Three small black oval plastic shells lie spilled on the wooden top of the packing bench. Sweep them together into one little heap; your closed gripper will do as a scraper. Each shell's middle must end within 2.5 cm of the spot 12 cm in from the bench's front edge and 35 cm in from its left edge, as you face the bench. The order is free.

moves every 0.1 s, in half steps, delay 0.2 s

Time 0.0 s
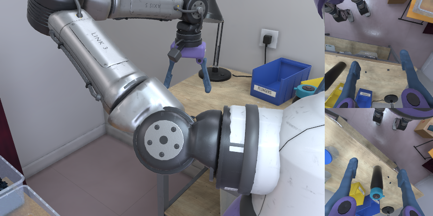C529 R604583402500600500403500523100e679543376 L517589436500600500403500522100e451523391

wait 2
L496498502500498500500
L488496504502494500500
L480494505502492500500
L472492507502488500500e488496482
L464490511504484500500e487494478
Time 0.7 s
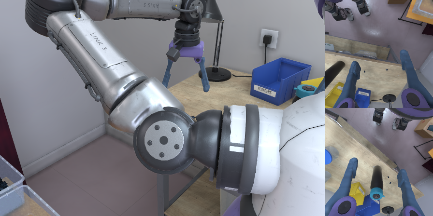C529 R604584402500600500403500523100e679543376 L515589437500600501402500520100e451523390

L458488511506482500500e481498473
L450488511504478500500e477502471
L444488510504476500500e475504467
L440486508506474498500e473506463
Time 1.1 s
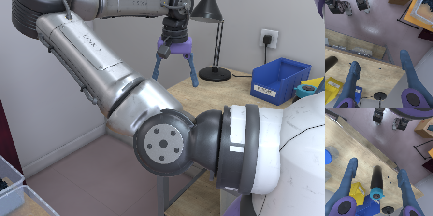C529 R604583402500600500403500523100e679543376 L507586439500600504400500507100e447523385

L436488506504470498500e469510461
L432490504504468496500e469514461
L430494502504468496500e467518457
L430498498502466494500e467524457
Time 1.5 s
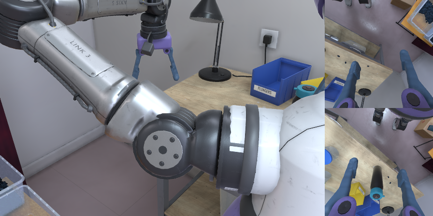C529 R604583402500600500403500523100e679543376 L493584441501600507401502486100e441525378

L432504496500466492500e467530459
L434510494500466490500e469534461
L438516492500466490500e469540463
L446522491498468488500e473546469
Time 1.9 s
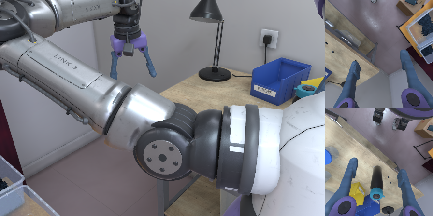C529 R604584402500600500403500523100e679543376 L477584440505599510408509461100e433531368

L456528491496470486500e475550473
L466534493494472486500e478554483
L474538495492474486500e482556492
L486540498492476486500e486558498
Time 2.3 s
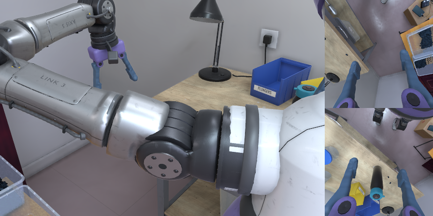C529 R604583402500600500403500523100e679543376 L467589439514599510422517440100e426541361

L498542502490478488500e490556506
L508542504490482488500e494560516
L518542508490486488500e497558522
L528538513490490490500e503550532
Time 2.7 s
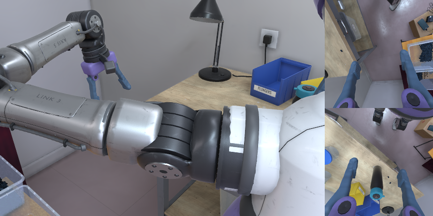C529 R604583402500600500403500523100e679543376 L464598438523597507436520426100e423554360

L536536513490492492500
Re500500498 L542530515490492496500e511542538
L546524517492494498500e513536544
Re500500500 L551516521492498500500e519524551
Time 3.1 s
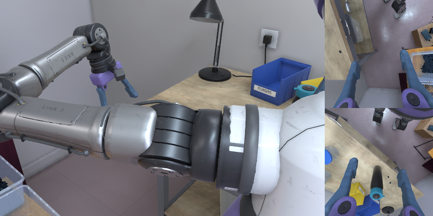C529 R604583402500600500403500523100e679543376 L471606441530595502443519420100e423565366

L549514521492500502500e519512551
L547506521496500504500e521506549
L545502519496500508500e523500549
L543498519498500510500e525494549
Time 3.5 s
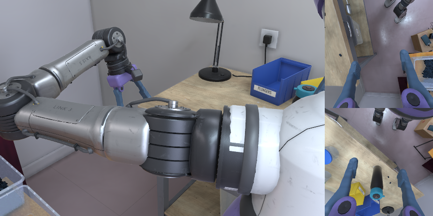C529 R604584402500600500403500523100e679543376 L481610446529596497444514418100e427571377

L539494519498500510500e523488543
L534492517500500512500e521486537
L530490517502500512500e521482535
Re498498500 L526488515502498512500e521478531
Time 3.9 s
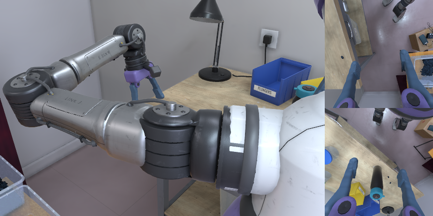C529 R604583402500600500403500523100e679543376 L490609450522597494444508418100e433570387

L520486515502498514500e521476527
L516484512504498514500e519478525
L514484512504498512500e517478520
L510486510504498510500e516476516
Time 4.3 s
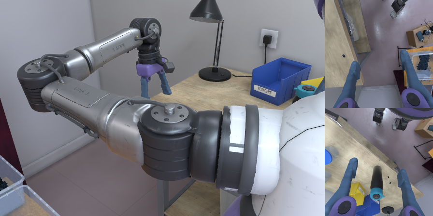C529 R604584402500600500403500523100e679543376 L496606453512599496444503417100e438565394

L506488510504498510500e514474512
L504488508504498508500e512480510
L504490506502500506500e510484508
L502494504502500506500
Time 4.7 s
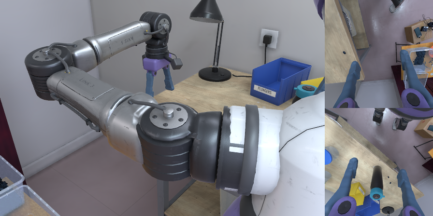C529 R604584402500600500403500523100e679543376 L498603455504600499445501416100e441560398

L502494504
hold
hold
hold
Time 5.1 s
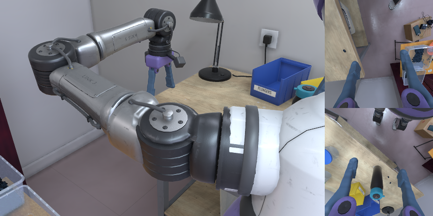C529 R604583402500600500403500523100e679543376 L498602456500600500445500416100e443558399

R500504500 L500504500
R500514500e500514502 L500514500e500512500
R500530500e500530500 L500530500e500528500
R500542500e500542500 L500544500e500542500
R500552500e502548500 L500552500e500546500
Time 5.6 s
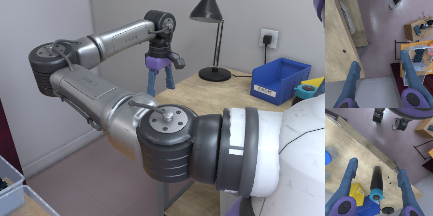C529 R604586402500600500403500523100e679544376 L498604456500600500445500416100e443559399

R500552500e502548502 L500550500e500544500
R500540500e500540500 L500540500e500540500
R500538500e500540500 L500540500e500540500
R500540500e500540500 L500540500e500540500
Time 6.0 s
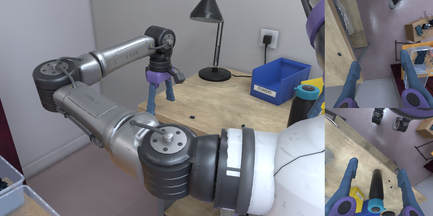C529 R604597402500600500403500523100e679555376 L498615456500600500445500416100e442568399

R500538502e500538500 L500538500e500540500
R500534500e500536500 L500534500e502538500
R500524500e498530498 L500524500e502532500
hold
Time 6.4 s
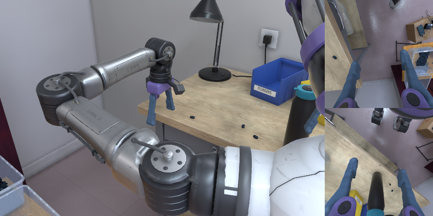C529 R604605402500600500403500523100e679563376 L498624456500600500445500416100e442577399

hold
hold
hold
hold
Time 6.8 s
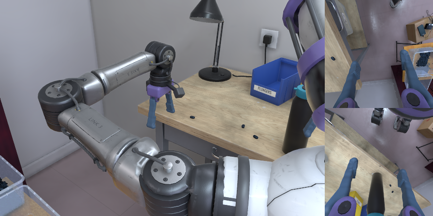C529 R604607402500600500403500523100e679567376 L498625456500600500445500416100e443581399

L509508522500492502460
L521516549502486504460
L530524571504484506460
L534528583504482506460
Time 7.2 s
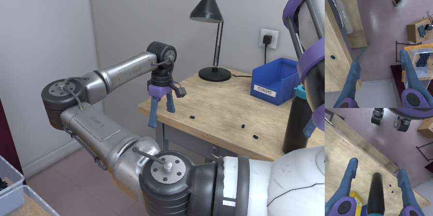C529 R604607402500600500403500523100e679567376 L500627460499600500449500414092e444581401

L536530585504480506460
L536534587504480506460
L536538587506480506481
L532538579506480506500
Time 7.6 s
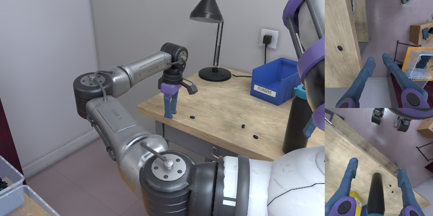C529 R604607402500600500403500523100e679567376 L507633477495600501461499408009e458581412

L521524553506480506500
L509512526506480506500
L507510522504488504500
L513520532502494502500
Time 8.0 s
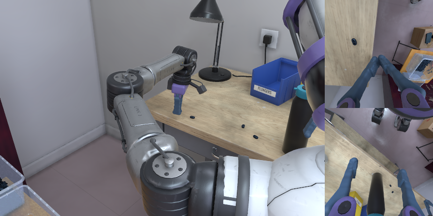C529 R604607402500600500403500523100e679567376 L513639491490599503476500403000e475584421

L521532547502492502500
L523536555502488504500
L517526538
L508510516502498502500
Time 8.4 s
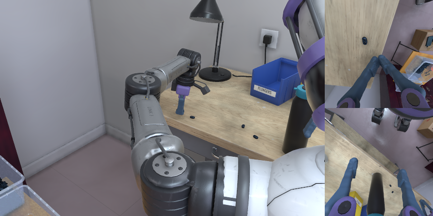C529 R604607402500600500403500523100e679567376 L516644499488599503483501401000e486587424

hold
L500498500502500500500
hold
L500500500
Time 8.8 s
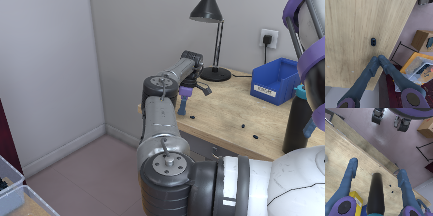C529 R604607402500600500403500523100e679567376 L517647503486599503485501401000e498589426

hold
L500510500
L504520500
L508522500
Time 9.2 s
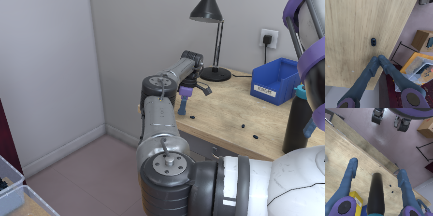C529 R604607402500600500403500523100e679567376 L517647503486599504485502401000e497589426

L512516498
L516510496
L518504496
L524504497
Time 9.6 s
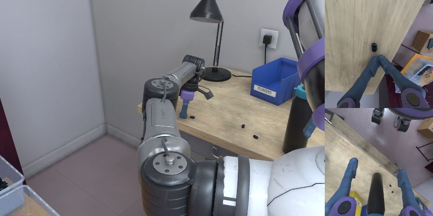C529 R604607402500600500403500523100e679567376 L519651503486599504486502401000e498591426

L526504497500500498500
L528504497500500496500
L530504495498500496500
L532504495498502496500
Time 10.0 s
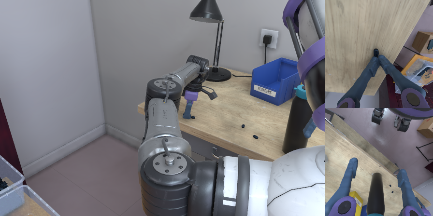C529 R604607402500600500403500523100e679567376 L523651502486599504486502401000e500591426

R502500500 L532504495500502494500
L526504497500500494500
L526504497
L530504497498500496500
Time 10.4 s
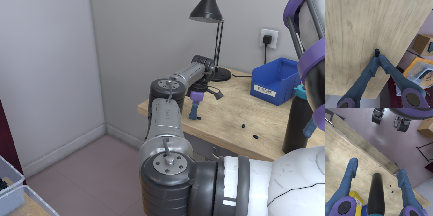C529 R604607402500600500403500523100e679567376 L529651501489599504485502401000e502591426

L530504495498500494500
L530504495
L528504497500500496500
L530504497500500494500
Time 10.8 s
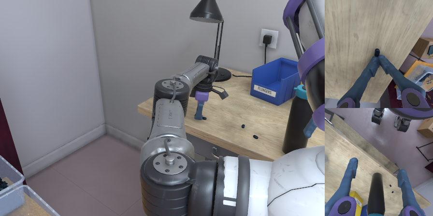C529 R604607402500600500403500523100e679567376 L534651500492600503486502401000e505592426

L530504497498500494500
L528504497498500496500
L532504495500502496500
L532504495500500496500
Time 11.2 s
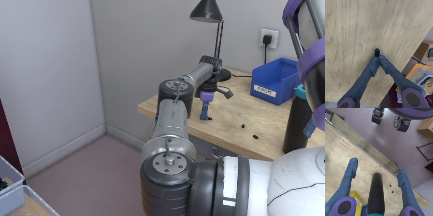C529 R604607402500600500403500523100e679567376 L540651500495600502486501401000e508592426

L528504497500500494500
L528504497
L526504497498500496500
L528504497
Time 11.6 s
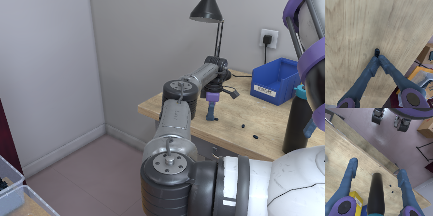C529 R604607402500600500403500523100e679567376 L546651499498600502485502401000e511592426

L520504499
L514504498
hold
hold
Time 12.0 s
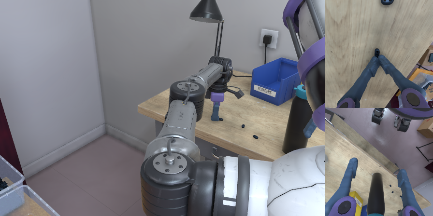C529 R604607402500600500403500523100e679567376 L550651498500600501485501401000e516593425

hold
L502484500500486500500
L500468500500470500500
L506468496500448500500
L516482486498428500500
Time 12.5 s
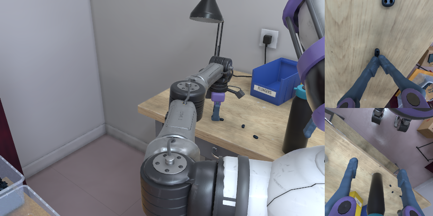C529 R604607402500600500403500523100e679567376 L551650498500600501489501401000e516592425

L531490479496420500500
L539492475496418500500
L541492473498420500500
L539494473498420500500
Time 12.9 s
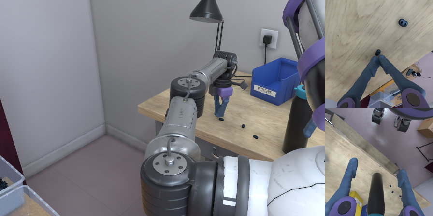C529 R604607402500600500403500523100e679567376 L554645495500600499538500407000e516590425

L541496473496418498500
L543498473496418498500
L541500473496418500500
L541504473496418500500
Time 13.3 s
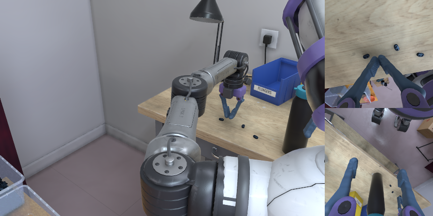C529 R604607402500600500403500523100e679567376 L563644489501600497584498446000e517589425

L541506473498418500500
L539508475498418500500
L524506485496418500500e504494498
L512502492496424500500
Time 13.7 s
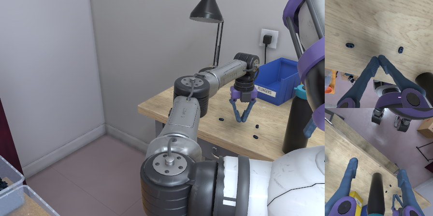C529 R604607402500600500403500523100e679567376 L572644483503600496600497505000e518589425

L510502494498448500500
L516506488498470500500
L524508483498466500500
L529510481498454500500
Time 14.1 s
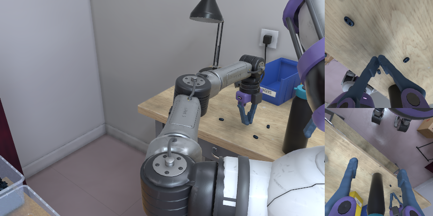C529 R604607402500600500403500523100e679567376 L576645481505600496584498554000e519588425

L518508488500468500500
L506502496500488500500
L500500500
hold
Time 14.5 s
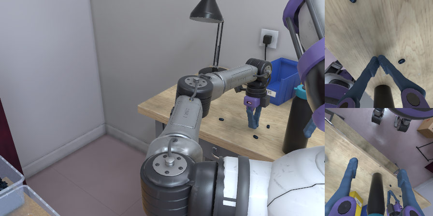C529 R605607402500600500403500523100e679567376 L582647477506600497567499574000e520589424

L502500500500498498500
L516494504496486492500
L530490509494474486500
L546490511492464482500
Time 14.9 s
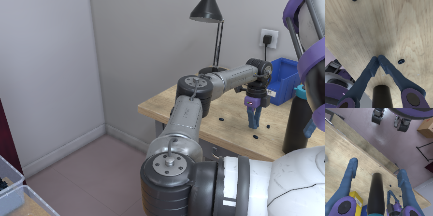C529 R604607402500600500403500523100e679567376 L582647477506600497566498575000e520589424

L556490514493458478500
L560494516493456478500
L556498516493456478500
L538500511493456478500
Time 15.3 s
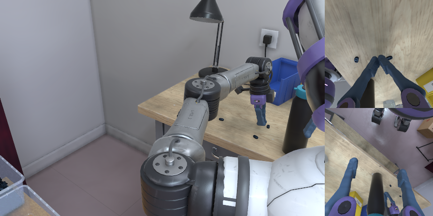C529 R604607402500600500403500523100e679567376 L591645480521598495544496590000e526590423

L518498506493458478500
L514500506494472484500
L524504507498484490500
L538508509496482490500
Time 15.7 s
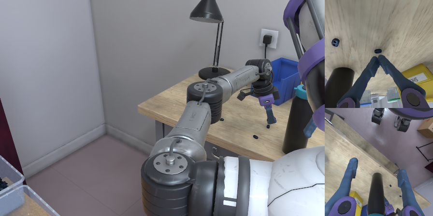C529 R605607402500600500403500523100e679567376 L599644482538593499512497599000e525593423

L540510511494474488500
L526506507498482492500
L510502502500494496500
L500500502
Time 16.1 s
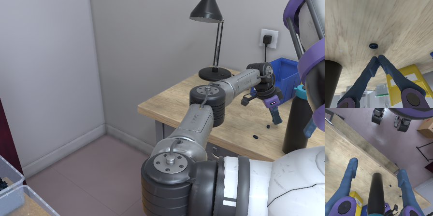C529 R604607402500600500403500523100e679567376 L606646484545589502495500600000e530595422

hold
L500502500
L498512500
L496522498
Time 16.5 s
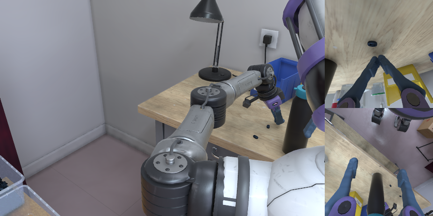C529 R605607402500600500403500523100e679567376 L608646484547588503493500600000e530595422

L490520500
L488514500
L484506498
L478504497
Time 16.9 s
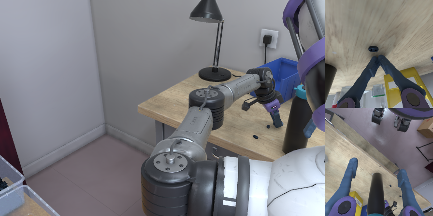C529 R605607402500600500403500523100e679567376 L607650484547588503493500600000e528597422

L474504499500502504500
L472504499500506506500
L470504499500508508500
L468504499500510510500
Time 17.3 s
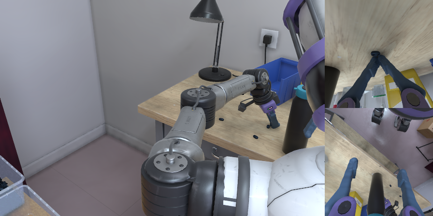C529 R604607402500600500403500523100e679567376 L603650484547588503493500600000e523597424

L468504499500512512500
L468504499500512512500
L472504497500514512500
L472504497500514512500
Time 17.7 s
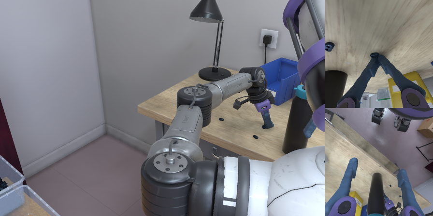C529 R604607402500600500403500523100e679567376 L597650483541591500500500600000e521596424

L472504499500514510500
L472504501500512510500
L470504503502512512500
L470504503502514512500
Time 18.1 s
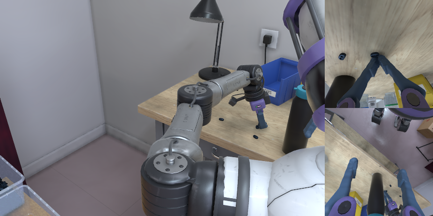C529 R605607402500600500403500523100e679567376 L592650483534594496511500599000e521595424

L470504503502514510500
L470504503502514510500
L470504505502516510500
L472504505504516510500
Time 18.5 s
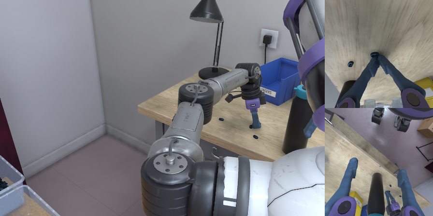C529 R605607402500600500403500523100e679567376 L586650483526597495521500598000e521594424

L472504507504514508500
L470504507504514508500
L472504507504516510500
L472504509504516510500
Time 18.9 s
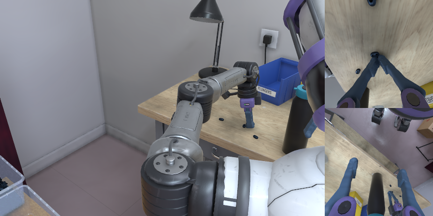C529 R605607402500600500403500523100e679567376 L580651484518598494532500595000e520593424

L474504511506516510500
L472504511506516510500
L472504511506516508500
L472504511506514508500
